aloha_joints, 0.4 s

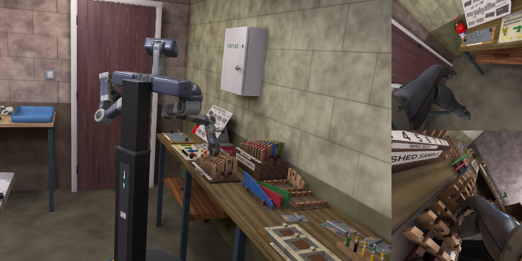R joints -63 73 102 76 -116 -93 96, 391 -150 76, -24 2 -97, -38 -92 8, 15, tips 16 33 123, 24 63 125, 6 63 125, -10 41 63, -22 39 57. L joints 107 59 -29 91 66 -109 -28, 221 611 289, -1 0 -100, -97 -26 1, 96, tips 15 12 123, 21 -106 124, 4 -106 125, -13 -107 122, -28 -104 102. Torso joints 671. Base. Camera -1325 -1454 710, 74 63 -22, 66 -75 7
[1.863, 1.036, -0.512, 1.593, 1.149, -1.902, -0.487, 1.00, 0.015, 0.012, 0.123, 0.021, -0.106, 0.124, 0.004, -0.106, 0.125, -0.013, -0.107, 0.122, -0.028, -0.104, 0.102, -1.093, 1.281, 1.773, 1.319, -2.020, -1.628, 1.684, 0.15, 0.016, 0.033, 0.123, 0.024, 0.063, 0.125, 0.006, 0.063, 0.125, -0.010, 0.041, 0.063, -0.022, 0.039, 0.057, 0.671, 0.000, 0.000, 0.000]

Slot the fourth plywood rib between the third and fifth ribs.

[1.863, 1.036, -0.512, 1.593, 1.149, -1.902, -0.487, 1.00, 0.015, 0.012, 0.123, 0.021, -0.106, 0.124, 0.004, -0.106, 0.125, -0.013, -0.107, 0.122, -0.028, -0.104, 0.102, -1.094, 1.280, 1.773, 1.318, -2.019, -1.628, 1.684, 0.20, 0.015, 0.030, 0.124, 0.024, 0.062, 0.125, 0.007, 0.063, 0.125, -0.010, 0.040, 0.066, -0.022, 0.039, 0.060, 0.671, 0.000, 0.000, 0.000]
